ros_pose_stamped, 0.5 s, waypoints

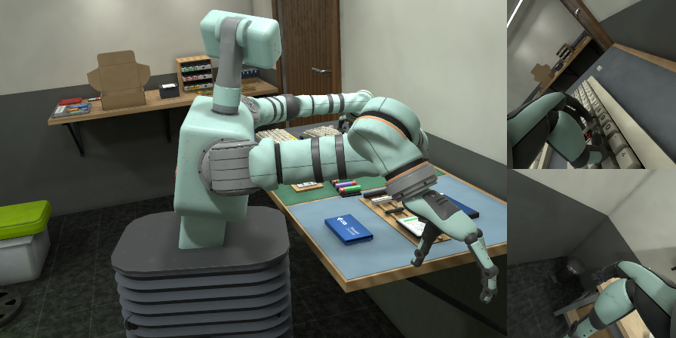R 380 -590 1052, 0 0 -100, 60 -80 0, 81, tips 13 -10 103, 18 89 104, 3 90 105. L 489 687 850, -7 14 -99, 43 -89 -15, 12, tips 14 -22 90, 15 -57 92, 5 -37 62. Base. Camera 151 -1114 1413, -2 94 -35, 100 -2 -9
right_pose: {position: {x: 0.3798, y: -0.5897, z: 1.0524}, orientation: {x: 0.949, y: 0.314, z: 0.001, w: 0.001}}
right_gripper: {position: 0.0806}
right_thumb: {thumb_x: 0.0127, thumb_y: -0.0103, thumb_z: 0.1033}
right_index: {index_x: 0.0178, index_y: 0.0890, index_z: 0.1043}
right_middle: {middle_x: 0.0034, middle_y: 0.0896, middle_z: 0.1053}
left_pose: {position: {x: 0.4886, y: 0.6866, z: 0.8500}, orientation: {x: -0.972, y: -0.224, z: 0.018, w: 0.075}}
left_gripper: {position: 0.0120}
left_thumb: {thumb_x: 0.0143, thumb_y: -0.0223, thumb_z: 0.0905}
left_index: {index_x: 0.0146, index_y: -0.0572, index_z: 0.0920}
left_middle: {middle_x: 0.0050, middle_y: -0.0366, middle_z: 0.0624}
base: {forward: 0.0000, left: 0.0000, turn_left: 0.000}

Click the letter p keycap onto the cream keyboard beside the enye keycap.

right_pose: {position: {x: 0.3790, y: -0.5922, z: 1.0513}, orientation: {x: 0.949, y: 0.314, z: 0.001, w: 0.000}}
right_thumb: {thumb_x: 0.0126, thumb_y: -0.0103, thumb_z: 0.1033}
left_pose: {position: {x: 0.4881, y: 0.6847, z: 0.8311}, orientation: {x: -0.971, y: -0.224, z: 0.017, w: 0.076}}
left_gripper: {position: 0.0123}
left_thumb: {thumb_x: 0.0143, thumb_y: -0.0220, thumb_z: 0.0906}
left_index: {index_x: 0.0146, index_y: -0.0572, index_z: 0.0919}
left_middle: {middle_x: 0.0047, middle_y: -0.0367, middle_z: 0.0619}
